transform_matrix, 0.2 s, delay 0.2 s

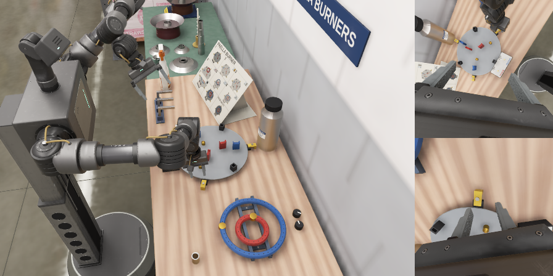R 552 -115 986, 10 -6 -99, -99 4 -10, 47. L 419 88 1328, 45 -22 -87, -88 -25 -40, 110. Base. Camera 459 -1024 2138, 11 70 -71, 99 -16 -1
right matrix: -0.043 -0.994 0.102 0.552 -0.998 0.037 -0.057 -0.115 0.052 -0.104 -0.993 0.986; gripper: 0.047
left matrix: 0.131 -0.883 0.450 0.419 -0.943 -0.251 -0.218 0.088 0.305 -0.396 -0.866 1.328; gripper: 0.110
base: 0.000 0.000 0.000

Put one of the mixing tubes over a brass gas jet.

right matrix: 0.246 -0.949 0.196 0.526 -0.956 -0.270 -0.110 -0.211 0.158 -0.160 -0.974 0.995
left matrix: 0.132 -0.883 0.450 0.419 -0.943 -0.252 -0.217 0.088 0.305 -0.396 -0.866 1.328
